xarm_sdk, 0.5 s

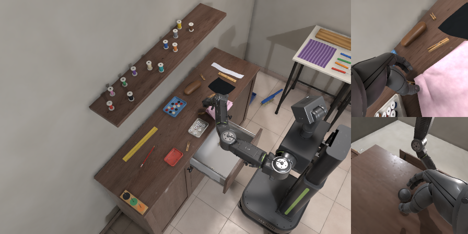R 253 85 87, 86 38 -35, 32 14 94, 46, tips 13 10 104, 20 69 105, 6 68 105, -8 34 56, -18 33 50. L 663 -36 285, 0 0 -100, -99 10 0, 40, tips 13 -13 104, 20 -66 106, 5 -66 105, -8 -34 55, -18 -33 50. Base. Camera 69 959 1903, 38 -41 -83, -80 -60 -7
right.set_servo_cartesian([252.9, 84.7, 86.5, 110.4, 0.2, 113.8])
right.set_gripper_position(490)
right.move_thumb(13.0, 9.6, 104.1)
right.move_index(19.7, 69.0, 104.8)
right.move_middle(5.6, 68.3, 105.0)
right.move_ring(-8.5, 33.8, 55.8)
right.move_little(-17.8, 32.8, 50.5)
left.set_servo_cartesian([662.9, -36.3, 285.2, -180.0, -0.2, -96.0])
left.set_gripper_position(420)
left.move_thumb(12.7, -13.1, 104.4)
left.move_index(20.1, -65.5, 105.5)
left.move_middle(5.2, -65.5, 104.8)
left.move_ring(-8.2, -34.0, 55.3)
left.move_little(-18.0, -32.7, 49.9)
base.move(0.0, 0.0, 0.0)

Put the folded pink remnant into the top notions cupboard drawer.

right.set_servo_cartesian([235.1, 64.4, 190.0, 110.3, 0.1, 113.7])
right.set_gripper_position(491)
right.move_thumb(13.0, 9.7, 104.1)
right.move_index(19.9, 69.7, 104.7)
right.move_middle(5.5, 68.5, 105.1)
right.move_ring(-8.5, 33.7, 55.8)
right.move_little(-17.5, 32.8, 50.5)
left.set_servo_cartesian([662.8, -43.9, 264.6, -179.7, -0.4, -102.4])
left.set_gripper_position(426)
left.move_thumb(12.9, -12.6, 104.4)
left.move_index(20.0, -65.6, 105.5)
left.move_middle(5.2, -65.6, 104.8)
left.move_ring(-8.2, -34.0, 54.7)
left.move_little(-17.8, -32.7, 49.9)
base.move(-0.1, 0.0, 0.0)
